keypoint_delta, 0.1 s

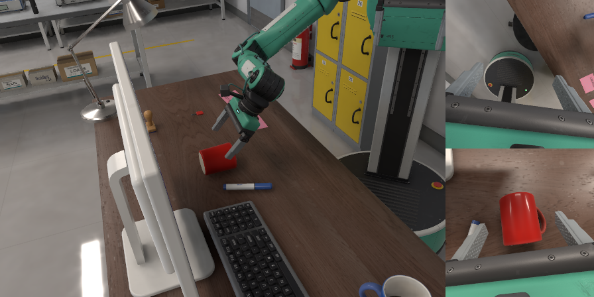R -45 582 895, -61 79 1, -31 -24 92, 106. L 371 290 787, 0 100 0, -89 0 45, 110. Camera 688, -4 56 83, 100 8 0

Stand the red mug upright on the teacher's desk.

R497506499 L500500500500500500500500500
